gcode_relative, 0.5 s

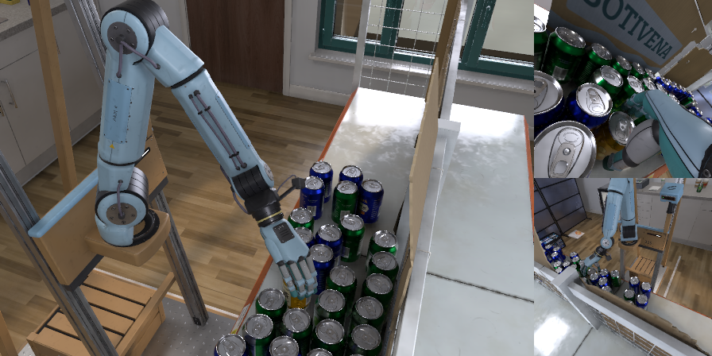R 689 -93 83, 16 -11 -98, 80 -56 19, 83, tips 15 -2 125, 21 96 126, 4 96 125, -12 97 121, -28 97 106. Camera 870 -748 901, -28 73 -62, 93 36 0

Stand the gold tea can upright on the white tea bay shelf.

G91 G1 X0.0 Y0.0 Z-10.0 A0.0 B0.0 C0.0 S83.2
